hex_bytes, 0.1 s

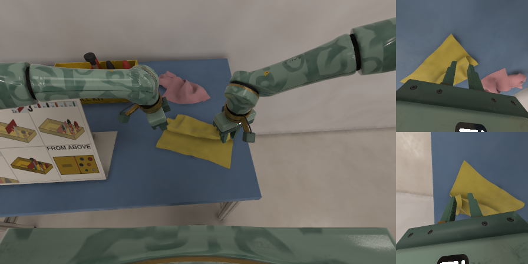R 100 504 306, -3 100 0, -89 -3 -45, 28. L -124 503 361, 7 98 16, -36 -13 92, 27. Base. Head 0 57. Camera 593, 0 84 54, 100 0 0

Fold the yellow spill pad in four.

8688398428168167E4BF98387A683781B8247B4C11800800800800800
